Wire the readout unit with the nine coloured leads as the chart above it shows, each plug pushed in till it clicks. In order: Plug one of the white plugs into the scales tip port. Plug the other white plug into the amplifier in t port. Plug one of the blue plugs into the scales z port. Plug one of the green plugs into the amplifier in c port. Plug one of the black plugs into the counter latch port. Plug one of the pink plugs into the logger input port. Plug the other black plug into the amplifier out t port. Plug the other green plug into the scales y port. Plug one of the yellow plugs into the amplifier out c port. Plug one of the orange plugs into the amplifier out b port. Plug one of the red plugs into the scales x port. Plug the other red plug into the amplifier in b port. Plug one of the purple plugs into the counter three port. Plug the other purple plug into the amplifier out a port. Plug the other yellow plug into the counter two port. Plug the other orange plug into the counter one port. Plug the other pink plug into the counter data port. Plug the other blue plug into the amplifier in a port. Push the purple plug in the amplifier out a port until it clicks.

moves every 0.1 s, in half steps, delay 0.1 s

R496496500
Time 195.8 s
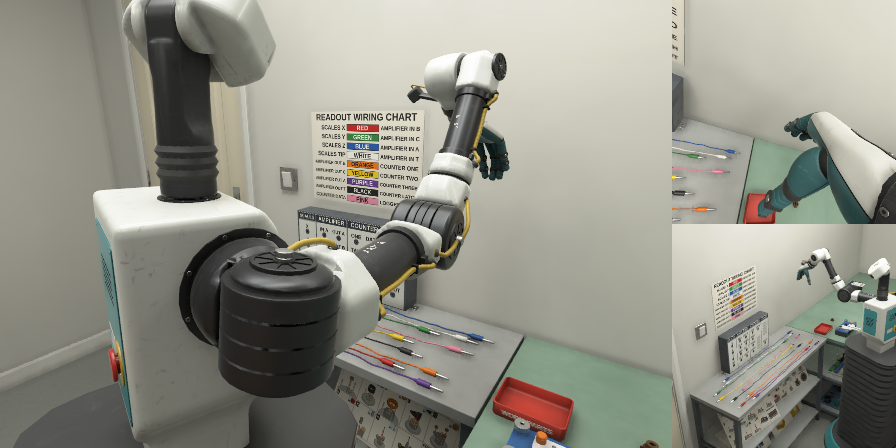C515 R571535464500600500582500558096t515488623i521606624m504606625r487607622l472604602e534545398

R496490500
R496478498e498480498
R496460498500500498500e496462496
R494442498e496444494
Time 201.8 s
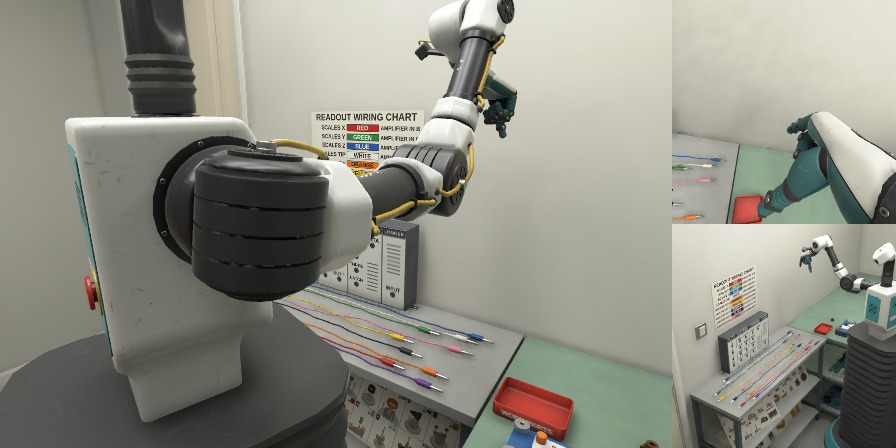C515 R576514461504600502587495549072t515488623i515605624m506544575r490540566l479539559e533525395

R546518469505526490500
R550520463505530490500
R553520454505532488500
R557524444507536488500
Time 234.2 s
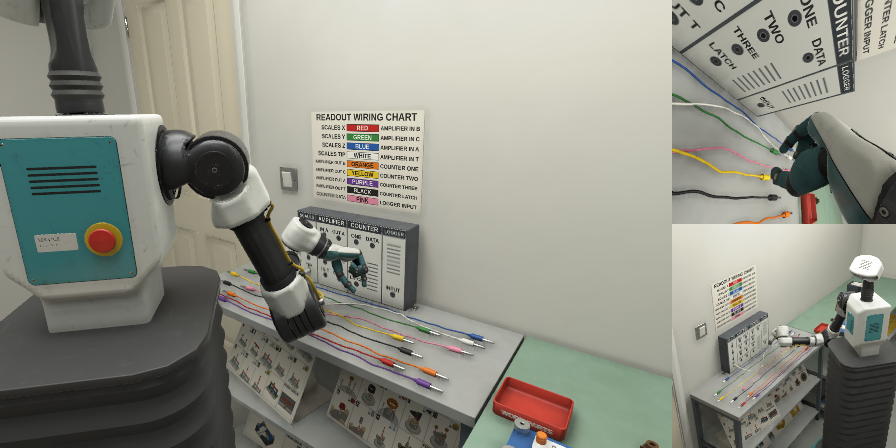C515 R516618508541586468580484558011t515528624i515566625m507543574r490540566l479539560e483595431

R616514460486486495500
R618516460486486495500
R618516460486486497500
R616516462486486497500
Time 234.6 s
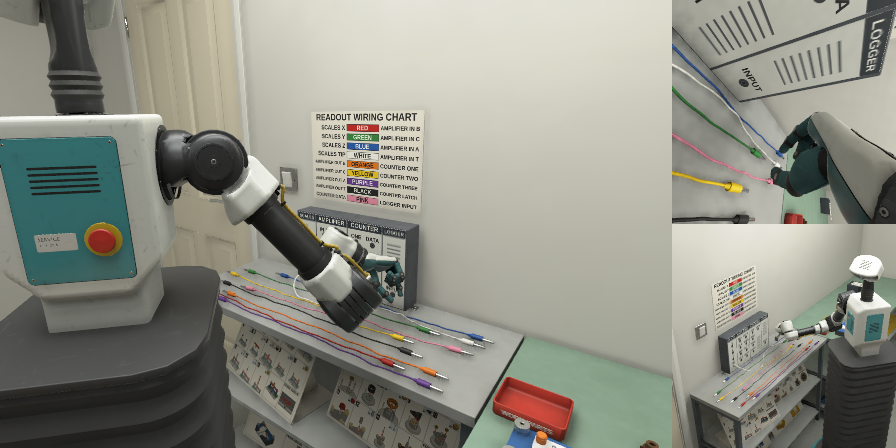C515 R541622500547581464573488568011t515528624i515566625m507543574r490540566l479539560e508581420

R612518463486486497500
R602522465486486497500
R592526468488488497500
R582532473490490499500
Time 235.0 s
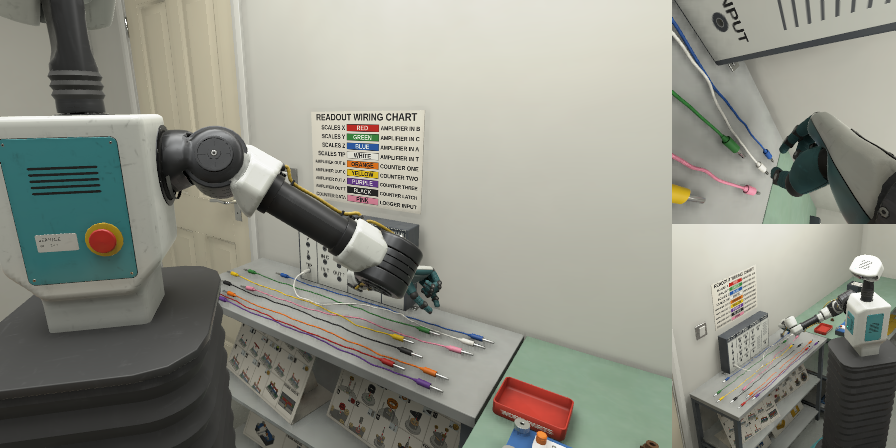C515 R564626492552576461565494575011t515528624i515566625m507543574r490540566l479539560e523563416

R571534475492490499500
R543522485
R516508493
hold
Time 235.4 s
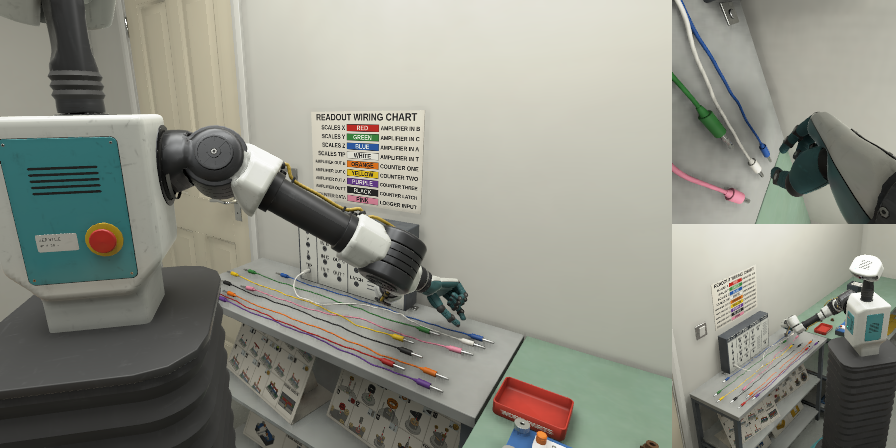C515 R579633488555573460561499579011t515528624i515566625m507543574r490540566l479539560e523562415

hold
hold
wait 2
R498496502
hold
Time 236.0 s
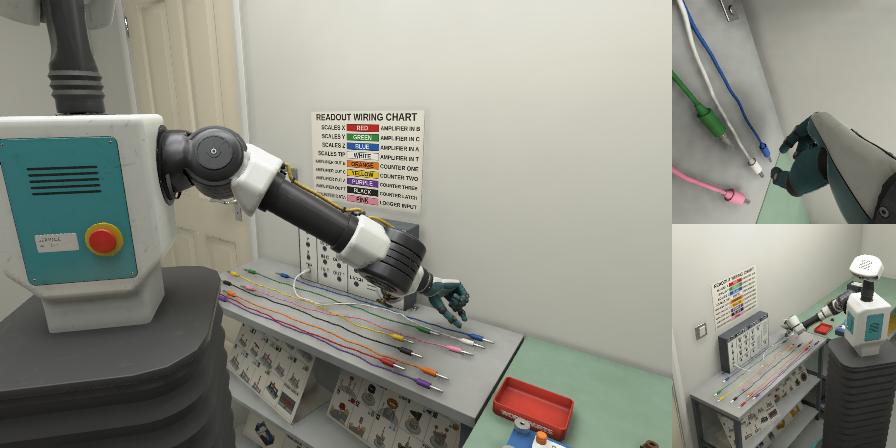C515 R579633487555573460561498580011t515528624i515566625m507543574r490540566l479539560e523562415

hold
hold
R503520488498498498500t501503499i501496499
R509544477t502513497i502486496m500500498r500501498l500500498
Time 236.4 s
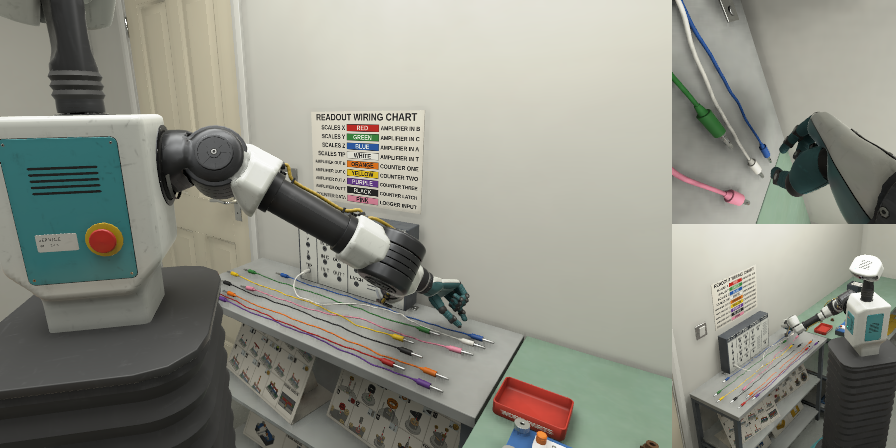C515 R579633488555573460560498580011t515528624i515566625m507543574r490540566l479539560e523563415

R508552475t501506499i501494499m500501500r500501500l500500499
R505538486500498500500t502515495i502486495m500500498r500501498l500500498
R502526494t499499501i499502501m500500501r500500501l501500501
R500520498t499492503i498508503m500500502
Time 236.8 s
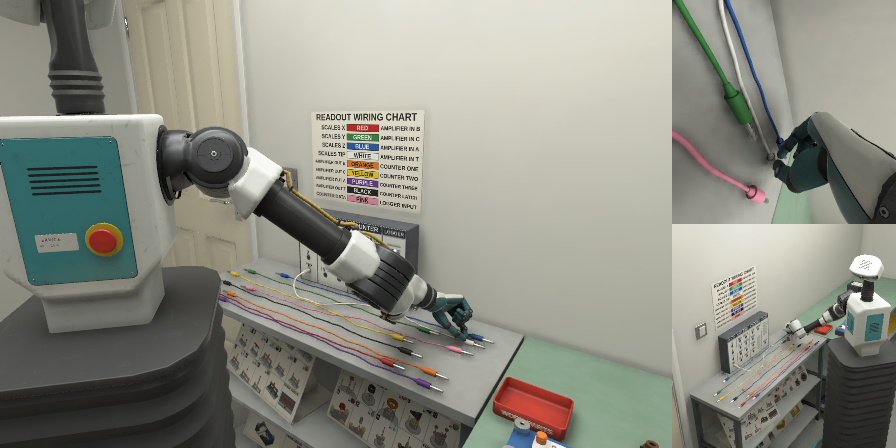C515 R581643484556573460559499580000t516540621i517553622m507543572r490541564l478539558e518570414

R498514498t500487504i498512504
Rt502488503
Rt501495501i500502500
Ri500502500
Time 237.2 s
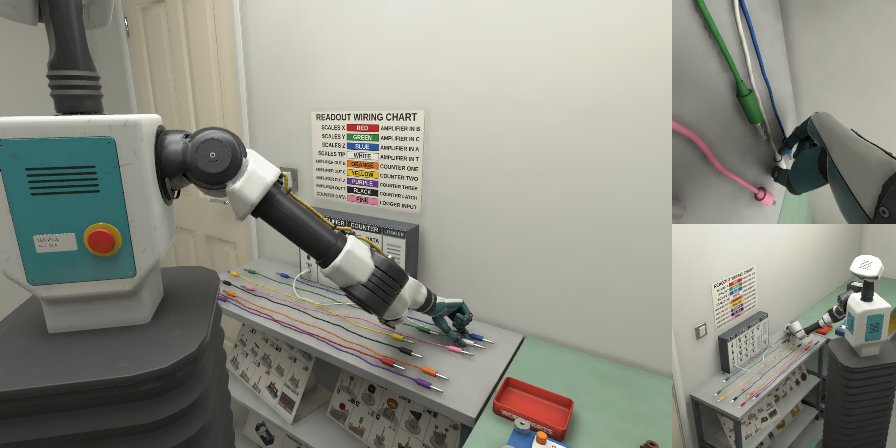C515 R581645484556572460559499581009t514529625i515562625m507544575r490541566l479539559e516573415

Ri500503500
Rt501506500i500497500
hold
Rt501507499
Rt502507500i501495500
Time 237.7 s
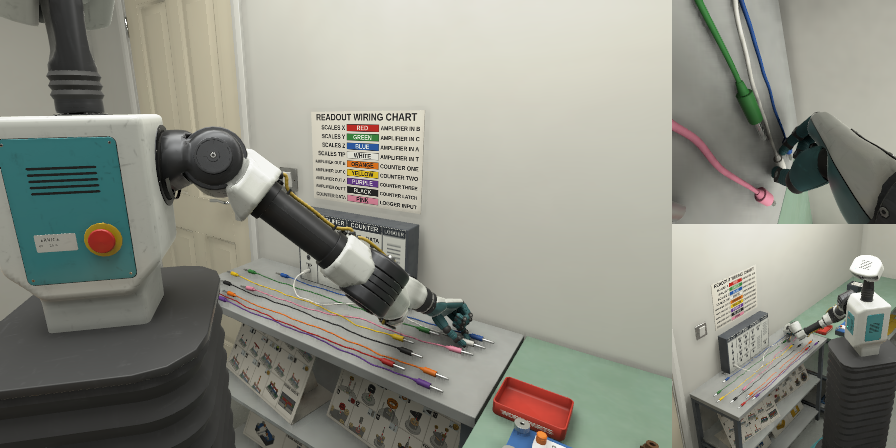C515 R581645484556573460559499581007t514532625i515562626m507544575r490541566l479539559e516573415

Ri501494500
Rt501501500i500498500
Rt501506497i501492497m500500498l500500499
Rt502513495i502486495m500500497r500500497l500500497
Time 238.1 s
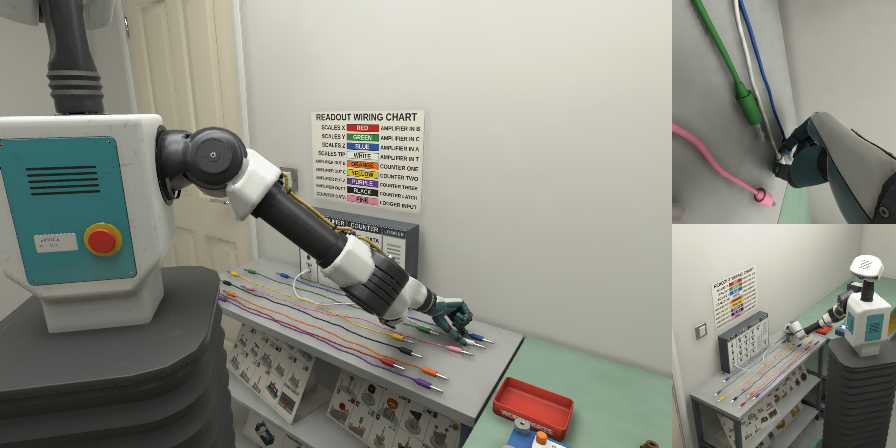C515 R581645484556573460559498581002t514535625i515561627m507544575r490541566l479539559e516573415

Rt502517494i503482493m500500497
Rt502515494m500500497r500500497
Rt502516494i503482493m500500497r500500497l501501498
Rm500500497l501501498
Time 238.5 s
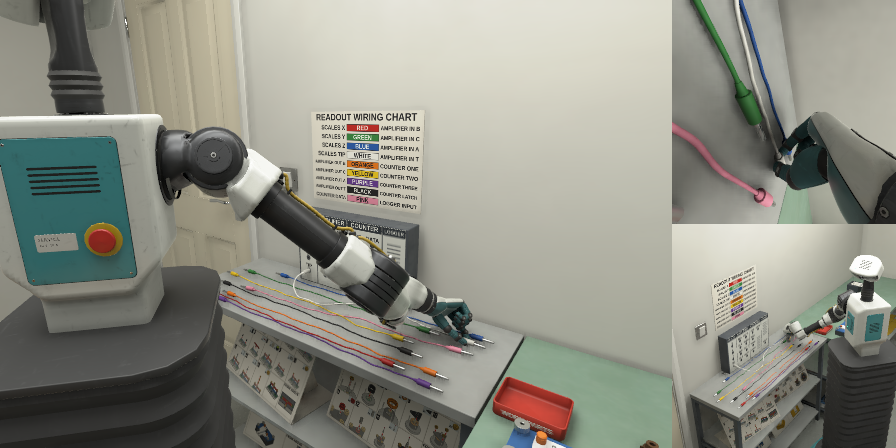C515 R581645484556573460559498581000t514537624i515560626m507544571r490540562l479539556e516573415

R496492498t502515495m500500497r500500497l501501498
R496480500500500500500m500500497r500500497l500500498
R492464507500492498500t502513496i503485495m500500497l500500498
R487452515498482494500t501509497i501490497m500500497r500501497l500500498
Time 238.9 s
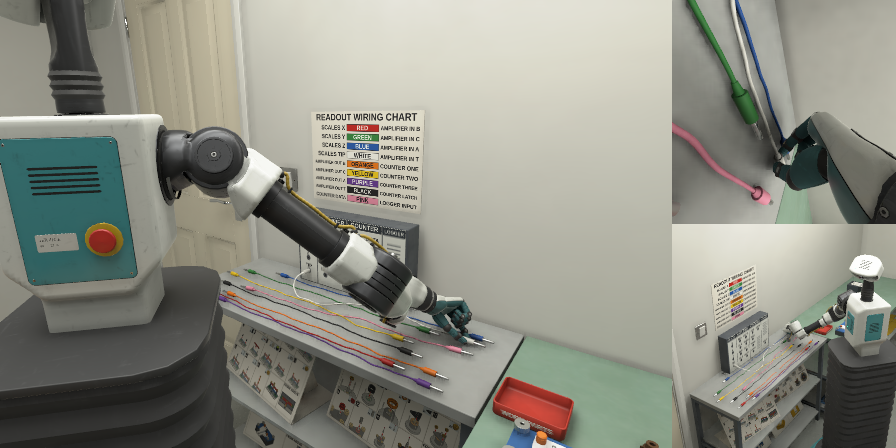C515 R581643484556573461559498581000t514536624i516559625m507544567r490540559l479540554e517571414

R474444526497470488500t501507498i501492498m500500497l500501498
R460440539495460484500
R439448550495452484500m500501498r499502499
R420462557495450486500
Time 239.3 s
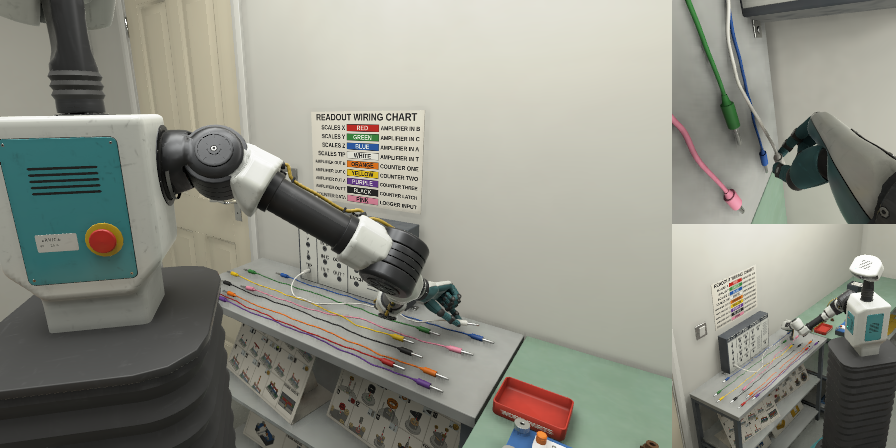C515 R576632490570566473539496592001t514536624i516560626m507544564r490541557l479541551e523562411

R402480560495452490500t501509497
R388496565496456494500t502511497i502489497
R380504570496458496500t501513496i502488496
R376506570496456496500t502514495i503486495l500501500
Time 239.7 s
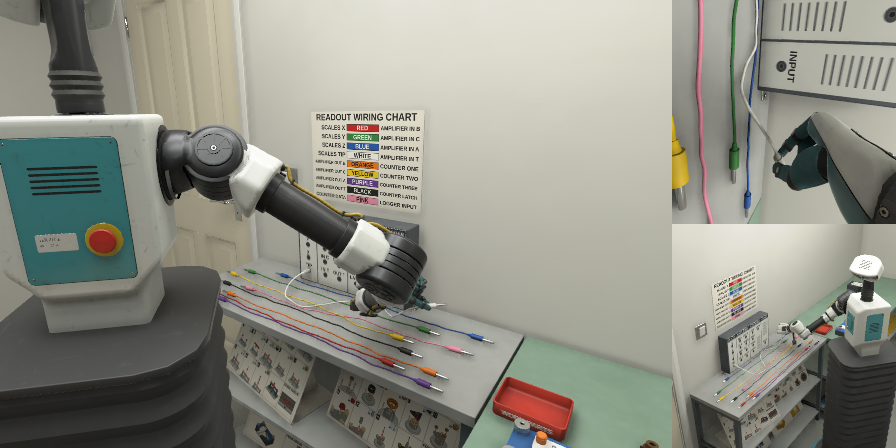C515 R556629504579561496507498600002t515536624i516559626m507545563r490543556l479541551e522563409

R378504570496456496500t502516494i503485494
R380504570496458498500t502518494i502483494
R380502570496460500500
R380498570496462504500
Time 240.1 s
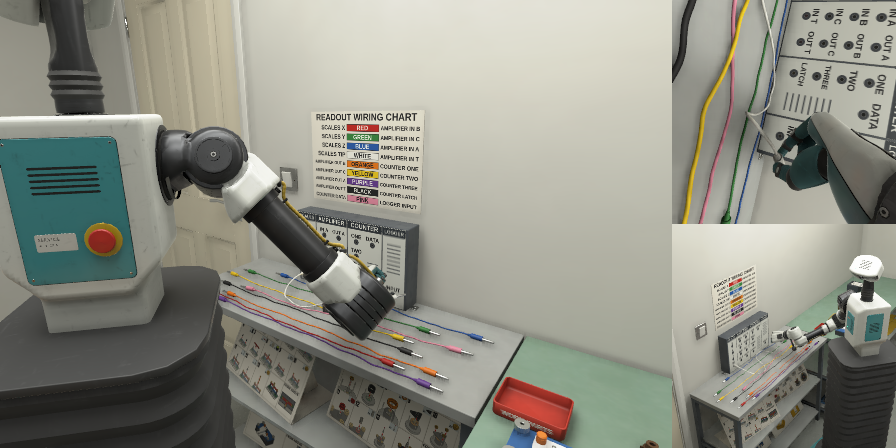C515 R532631518578560518477501597001t514536624i516559626m507545563r490543556l478542551e509580409

R382494572494464506500t503517494i503483493
R381492574495466510500
R381490574495466510500
R384490572495468512500
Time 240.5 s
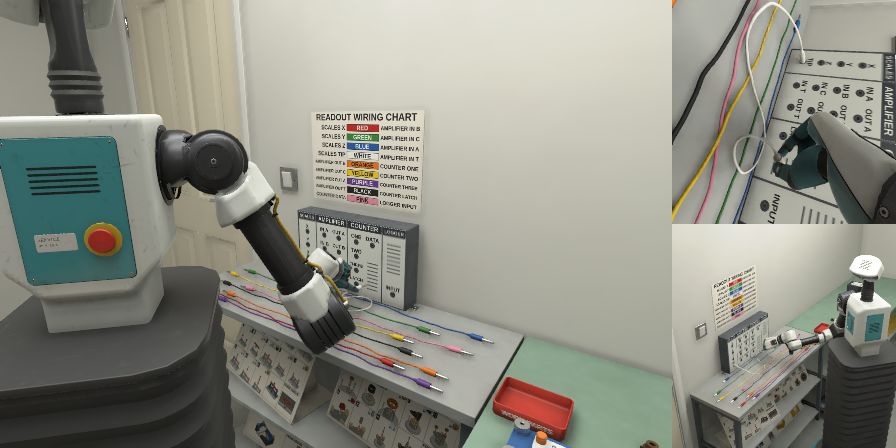C515 R507630533569564533455503589001t514536624i516559625m507545563r490543556l478542551e493592417

R384490574495466512500
R388492571495466510500
R402498570497466510500
R428510567497464508500
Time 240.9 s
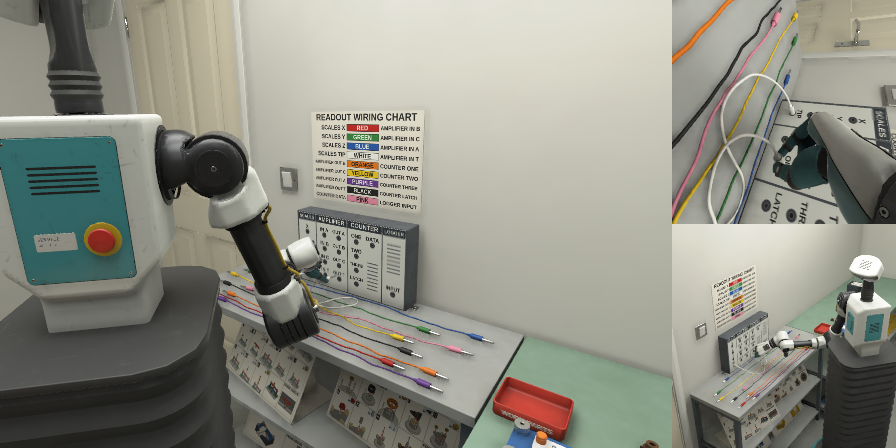C515 R484629549555570545435502576001t514536624i516559625m507545563r490543556l478542551e477598429

R464520556496468506500
R495524544498474504500
R512520527500484502500
R511508511500492500500
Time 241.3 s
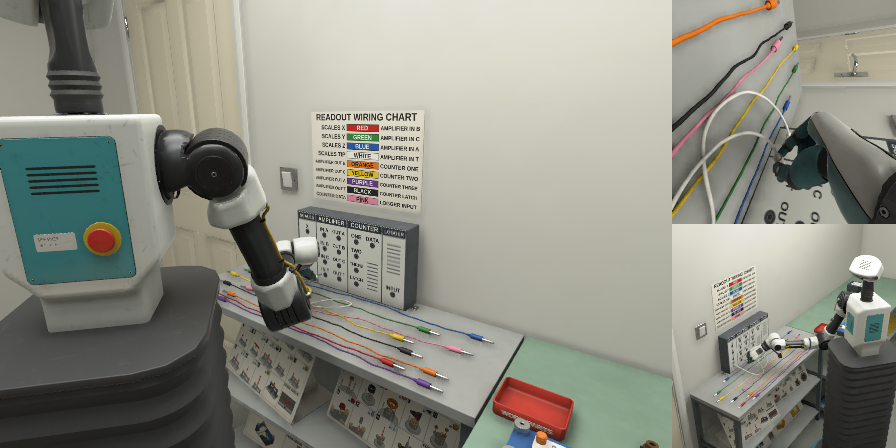C515 R477634560542573554421500562001t514536624i516559625m507545563r490543556l478542551e472596441

Rt502515495i502486495
Rt502509497i502491497r500500499
Rt501508498i501493498
hold
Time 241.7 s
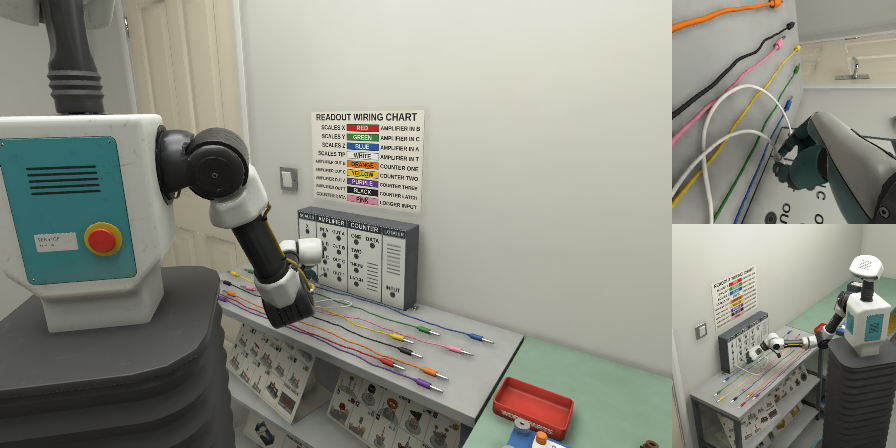C515 R478634561541573555420500560002t514536624i516559626m507545563r490543556l478542551e474595443

Rr500500501
R500498498t502508497l500499500
R500498496
hold
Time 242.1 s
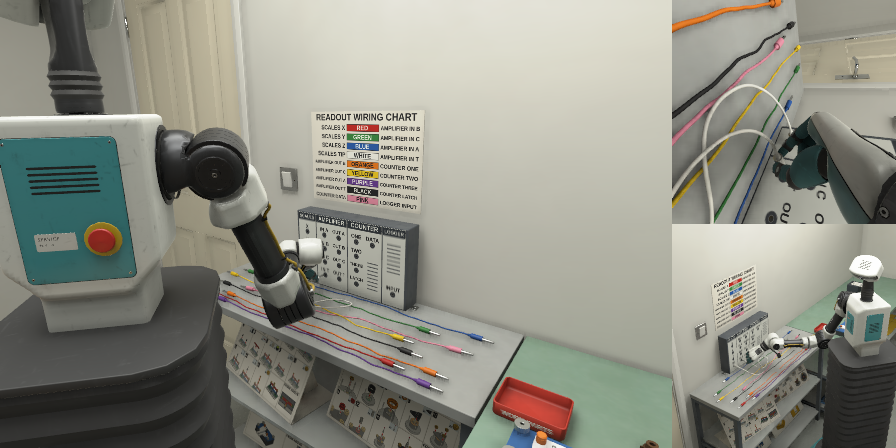C515 R478635561541573555420500560002t515536624i516560626m507545563r490543557l478542551e474595443

R500496498
hold
hold
R502498502504498498500
R506500504506498496500
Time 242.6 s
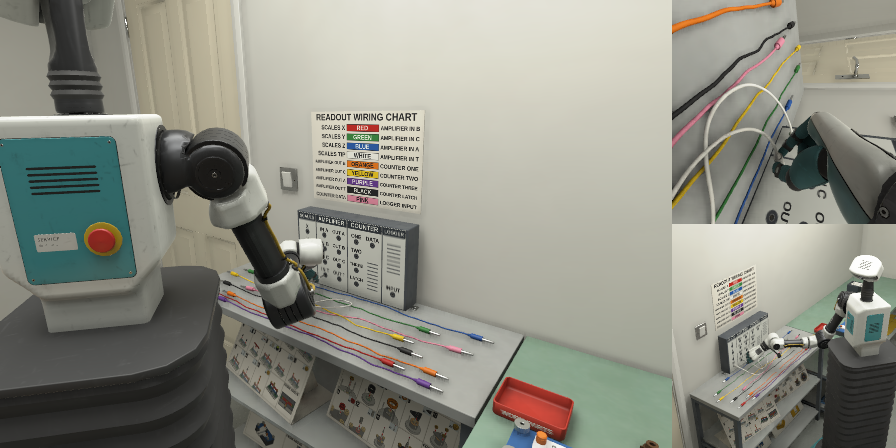C515 R478635561541573555420500560002t515536624i516560626m507545563r490543557l478541551e474595442

R508502505506498496500
R507500508
R505498510
R505496508
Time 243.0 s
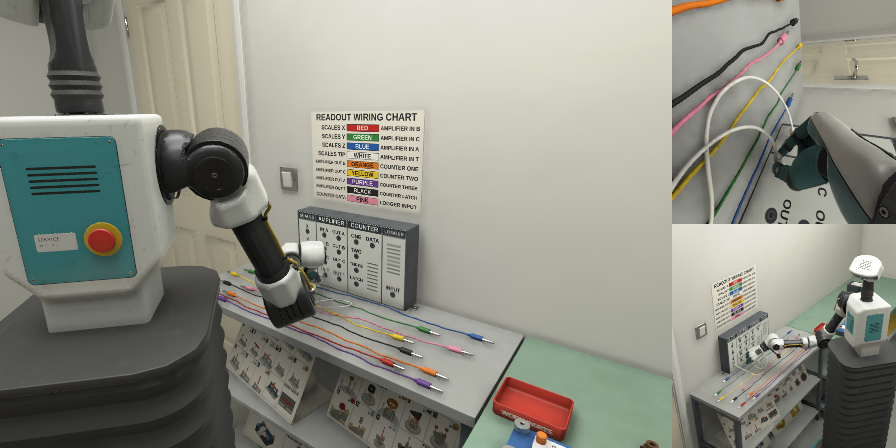C515 R480635562542570557419500559002t515536624i516560626m507545563r490543557l478541551e474594443

hold
R500496500
hold
hold
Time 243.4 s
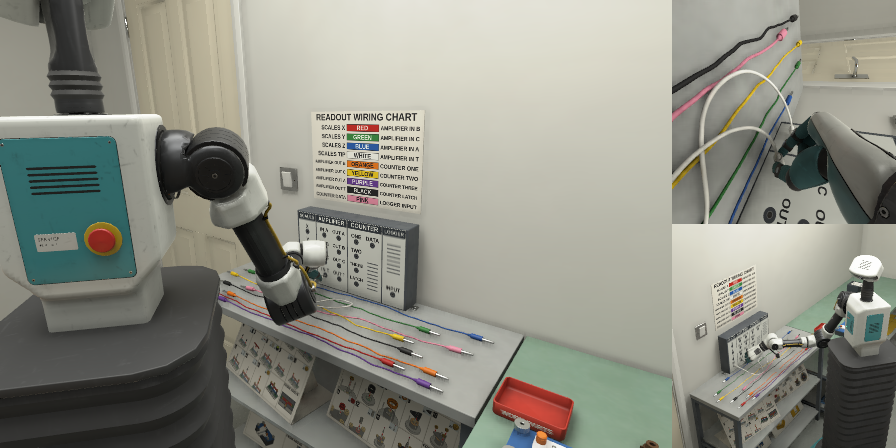C515 R481635564542570557419500559002t515536624i516560626m507545563r490543557l478541551e475594444

hold
Rt500508498
hold
hold
hold
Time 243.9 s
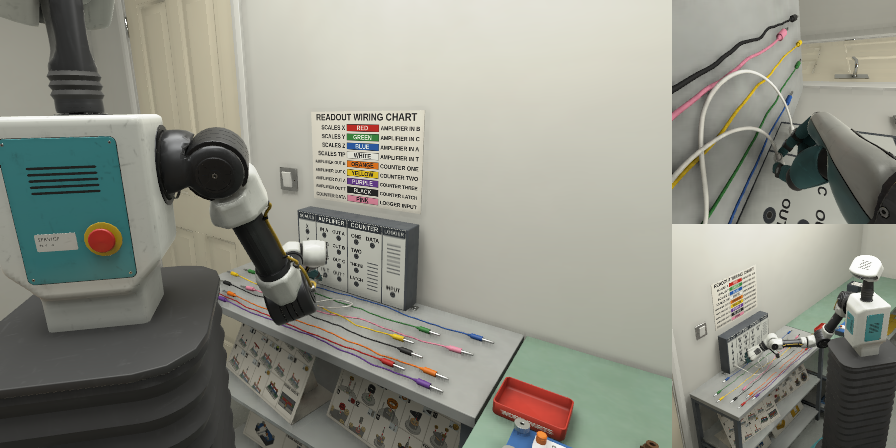C515 R481635564542570557419500559002t514536624i516560626m507545563r490543557l478541551e474594444

R498498500502500498500t501512496i502488496
R500498502t501513496i502487496r500500499
R502496504
R504494506
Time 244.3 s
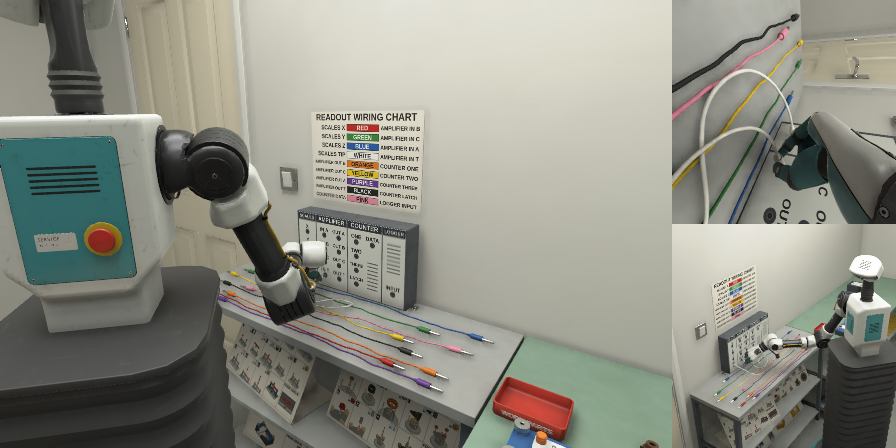C515 R481636564543569558419500559001t514536624i516559626m507545563r490543556l478541551e474594444

R507496510i502487495l501501500
R509496511t502516495i503484494
R511494513t501519493i503481492
R511494513t502522491i504479491
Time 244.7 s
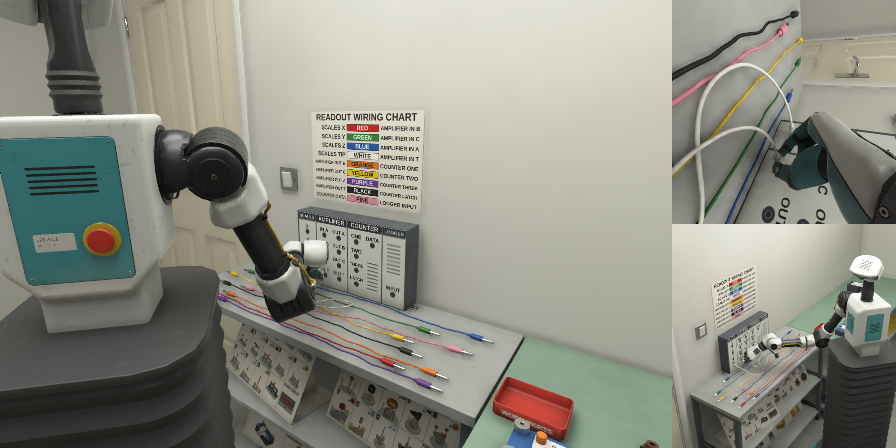C515 R482635565543569558419500559001t515536624i516559625m507545563r490543556l478542551e474593446

R511496511t502524490i504477490
R511494513t502527488i505475488
R515496519i502473487
R520496525
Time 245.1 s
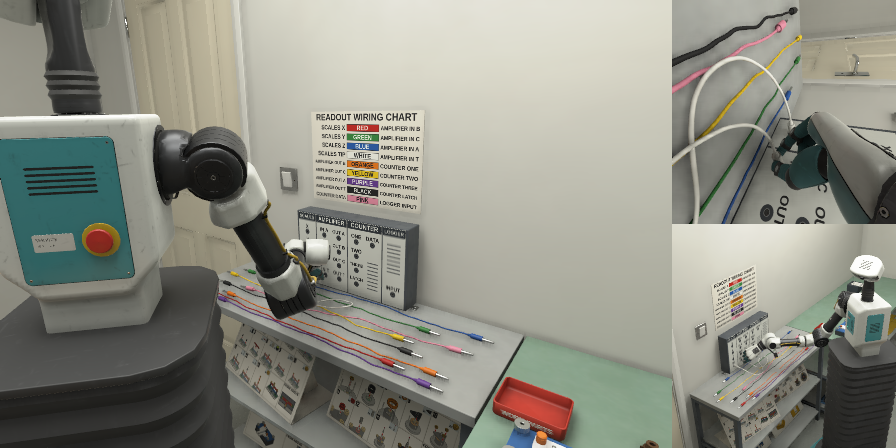C515 R483635566542570558419500559000t517537624i517559625m507545563r490543556l478542551e475592448

Rt502527488
hold
R508496507502500498500
hold
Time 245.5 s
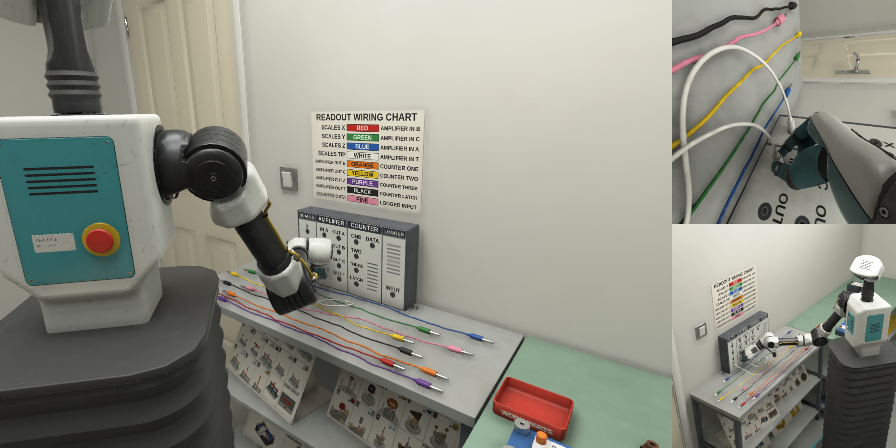C515 R484635569542570558419500559000t517536624i516558625m507545563r490543556l478542551e475591450

hold
R500496502
R494496494
R494496494
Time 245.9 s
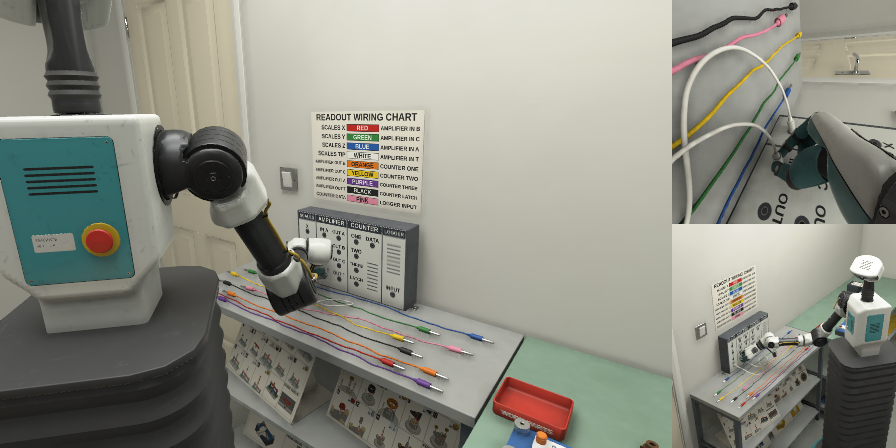C515 R484635568542569558419500559000t516536624i516558625m507545563r490543556l478542551e475591450

Rt502525490i505477490
Rt501517494i503485494m500500499r500501499
Rt501513496i502488496
Rt501515495i502487495
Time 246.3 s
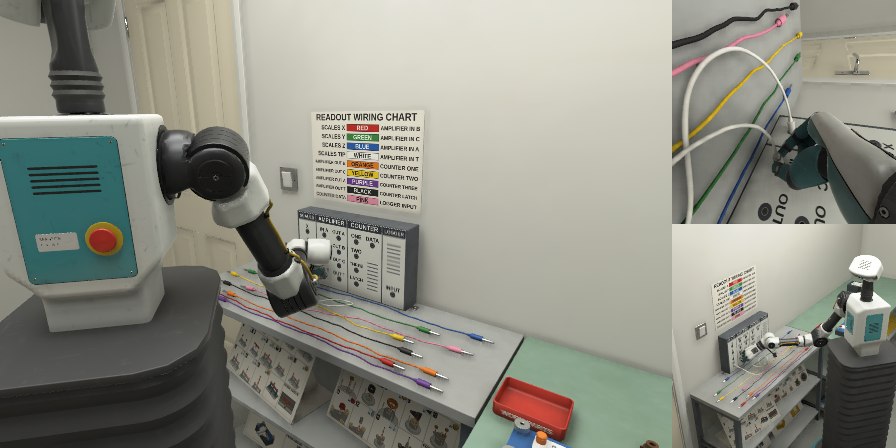C515 R484635568543569558419500559001t516536625i516558625m507545563r490543556l478542551e475592449

Rt501508498i501493498
R496496496t500501500i500499500m500500501r500499500
Rt500498500i500502500
R496494496t500497500i499504500
R496488494t500494499i499507500m500500502r500499502l500499501
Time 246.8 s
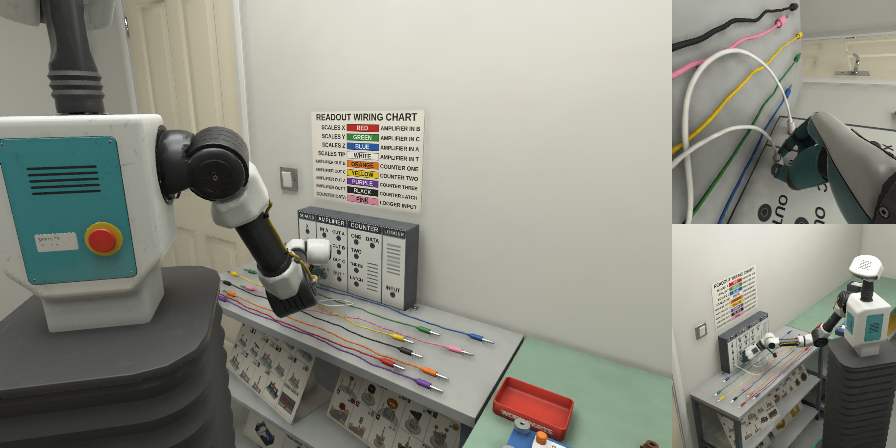C515 R484635568543569558419500559005t515533625i516560625m507545563r490543556l478542551e475592449

R493480490t500494499i499505500m499501504r500497503l501498505
R487470481t500496500m499500505r500498506l500499503
R480460471t500499500m499498508r500499504l501498504
R477450457500502500500m500498506r500500503l501498503
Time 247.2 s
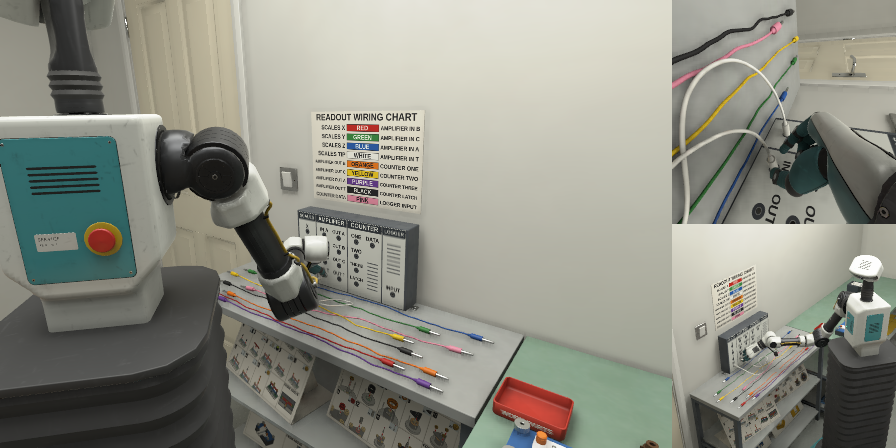C515 R482631566543569558419500559013t515527624i515566625m506545567r490540561l478541555e475593447

R482444441500506500500r500500502l501498503
R499446426500512500500m500500502r500500502l500500502
R523454414500520500500m500500502r500500502l500500502
R544464409500530502500r500500502
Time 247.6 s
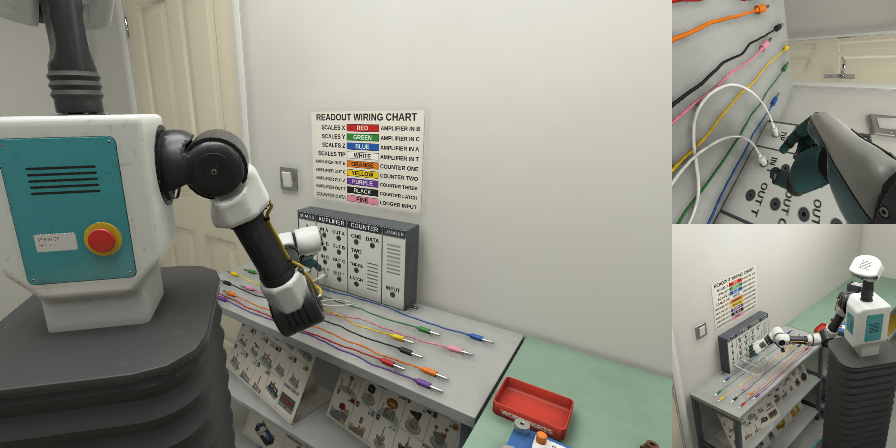C515 R480621553546569556423500563012t515528624i515566625m506543573r490540563l479539558e479595436

R560470408500538502500r500500502
R568472407500544502500
R572474407500548500500
R555478428500540500500
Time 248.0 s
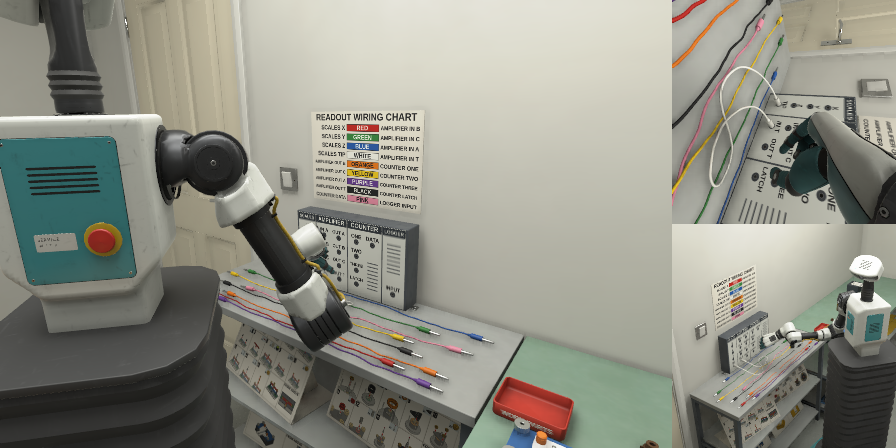C515 R493616534558570542442499581012t515528624i515566625m506543574r490540566l479539559e491592420

R530488462500522500500
hold
hold
hold
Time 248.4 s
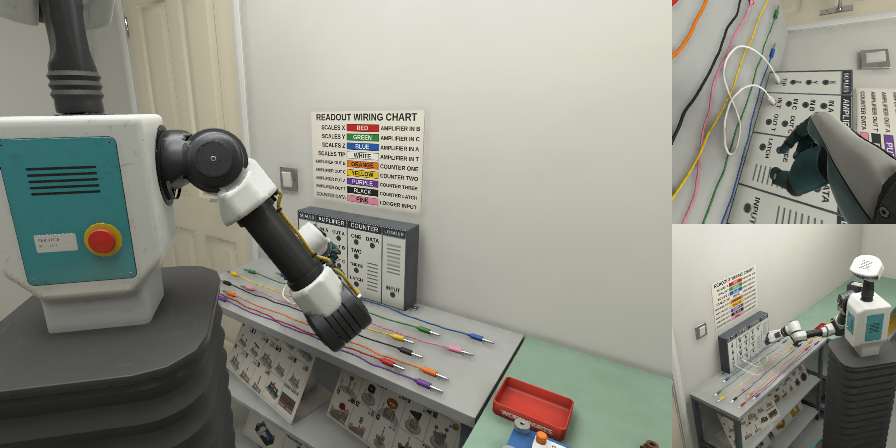C515 R499614526563570534454499589012t515528624i515566625m506543574r490540566l479539559e499588413

hold
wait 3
R498498502
hold
R498498500
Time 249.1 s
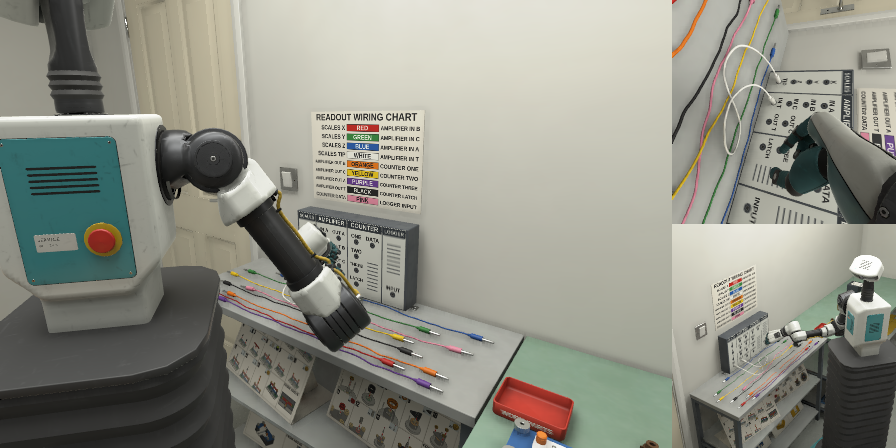C515 R499614527563570534454499589012t515528624i515566625m506543574r490540566l479539559e499588413

hold
hold
R498498500 B499499499
B499499498
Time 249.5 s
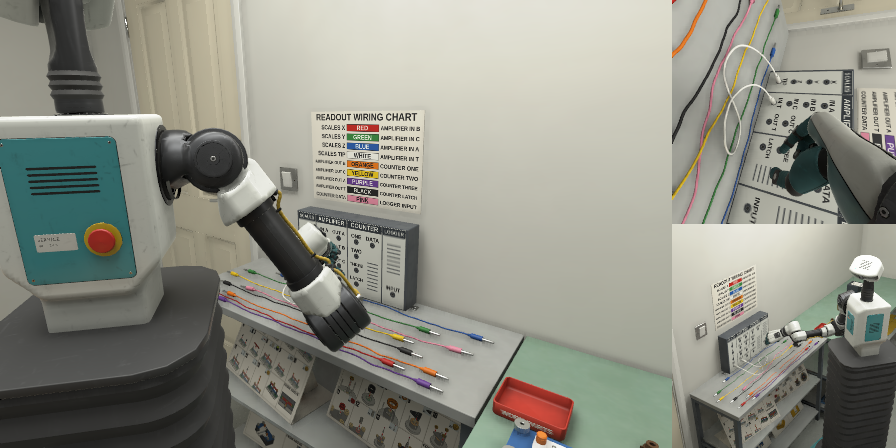C515 R499614527563570534454499589012t515528624i515566625m506543574r490540566l479539559e499588413

hold
hold
hold
R541506479500516500500
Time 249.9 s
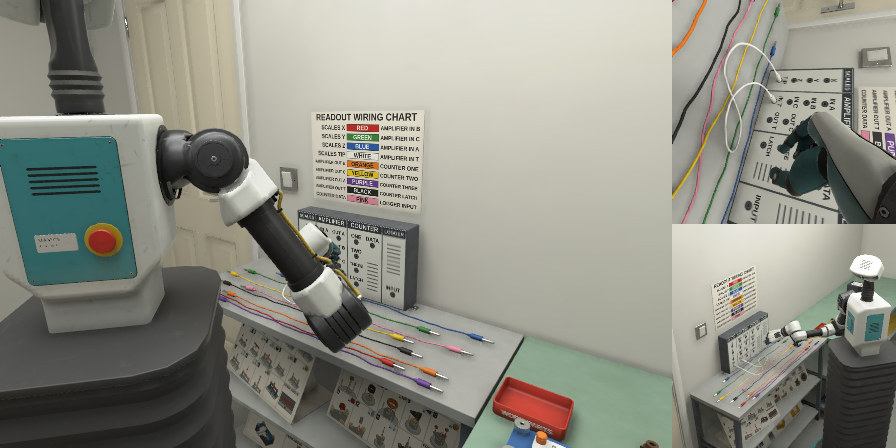C515 R500614526563570533454499589012t515528624i515566625m506543574r490540566l479539559e499588413

R585516458500534500500
R613520445502544498500
R611520447502544498500
R611518447502544498500
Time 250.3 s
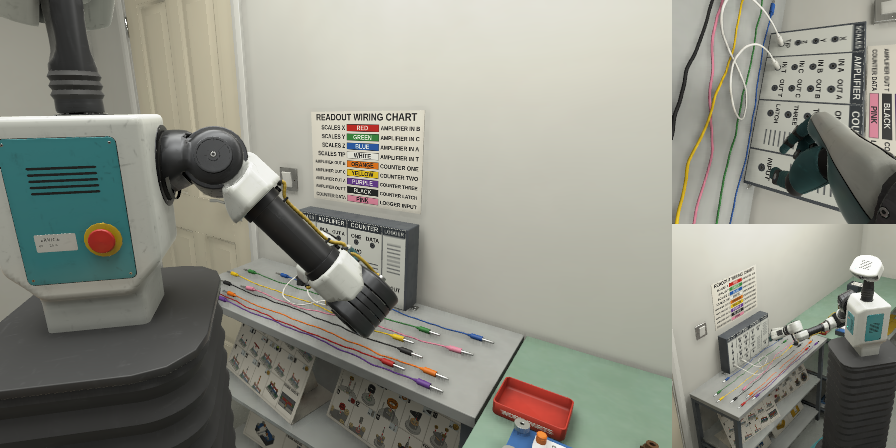C515 R517617517569570519475498597012t515528624i515566625m506543574r490540566l479539559e510579409

R611518449500544498500
R611518453500542498500
R613520457500542500500
R618520458500544500500
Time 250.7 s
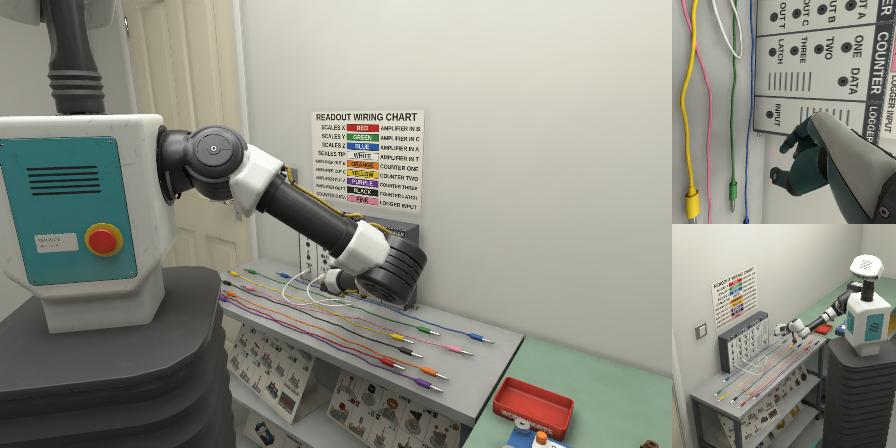C515 R541622507572569498504498600012t515528624i515566625m506543574r490540566l479539559e522564409

R618520462500544498500
R616520462500542498500
R610520463500540500500
R602520465502536502500
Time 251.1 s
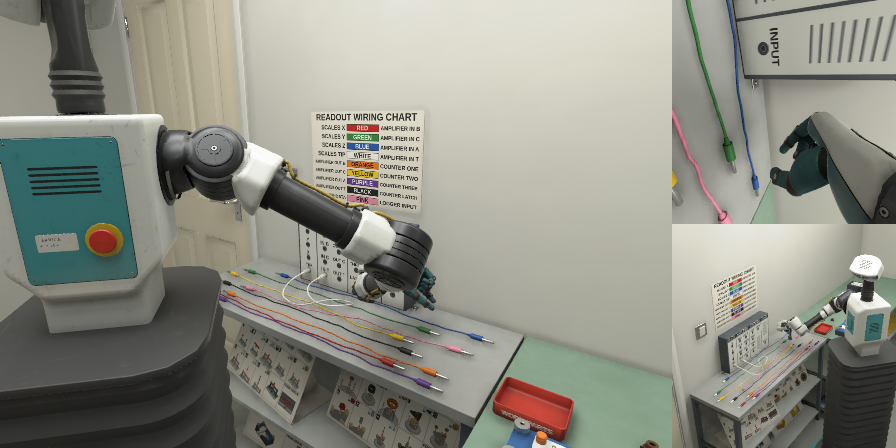C515 R565627498568569477533498594012t515528624i515566625m506543574r490540566l479539559e525559412

R594520470502532504500
R588522472502528506500
R577520475502522506500
R547512485502514504500
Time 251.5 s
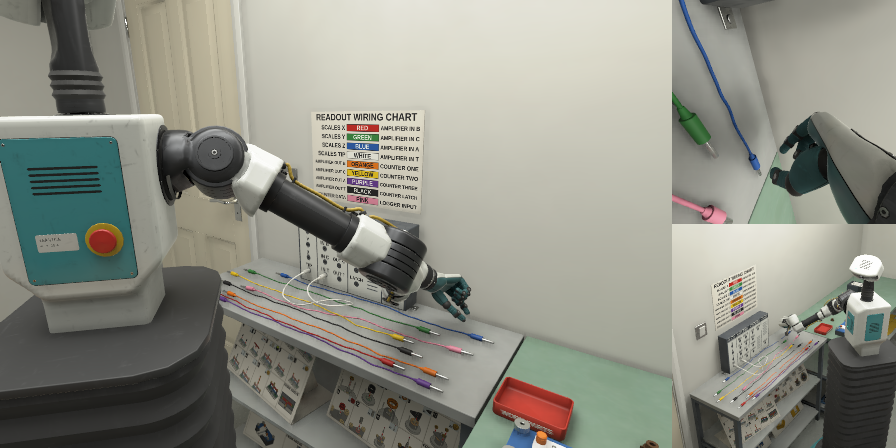C515 R584632491559572464554498584012t515528624i515566625m506543574r490540566l479539559e523562416

R514504495
hold
hold
hold
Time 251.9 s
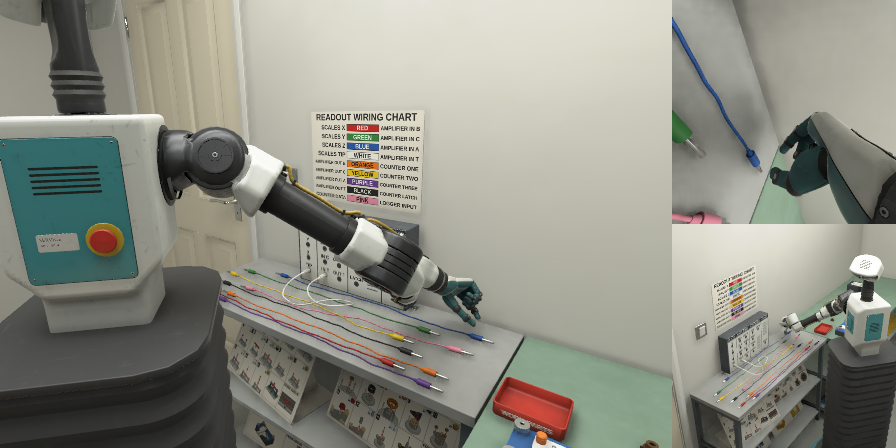C515 R588633490557573462557498582012t515528624i515566625m506543574r490540566l479539559e522564418

hold
hold
R496494500
hold
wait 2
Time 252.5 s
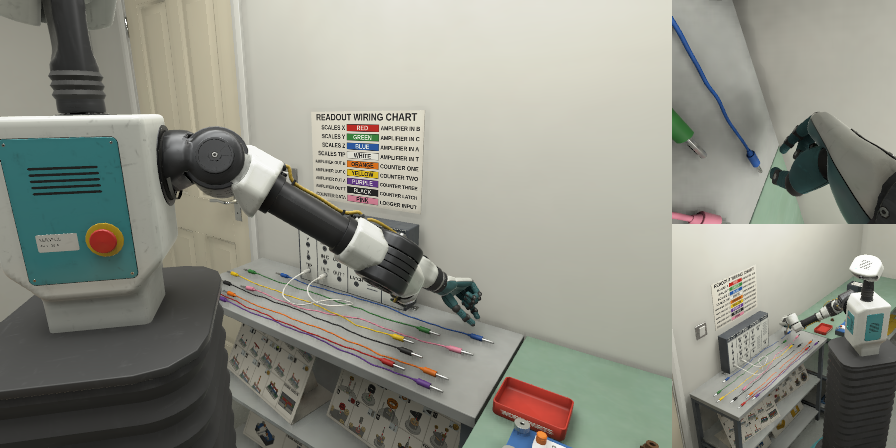C515 R588633490557573462557498582012t515528624i515566625m506543574r490540566l479539559e522564418

R502522498500504500500t500501500i500499500
R504548496500508500500t500507498i501493498m500501500l500501500
R500556496500508502500t500501500i500499500
R498538498500504500500t500508498i501492498m500500499r500500499l500501499
